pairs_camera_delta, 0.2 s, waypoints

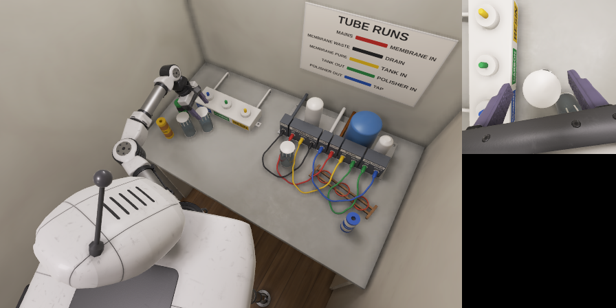R -129 -200 1284, 48 51 71, -31 86 -41, 81. Base. Camera 1993, -15 -46 -87

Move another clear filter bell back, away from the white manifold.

position x=+3 y=+9 z=+17 rotation rx=-0.1 ry=+0.0 rz=+0.0 | base forward=+0 left=+0 turn_left=+0.0
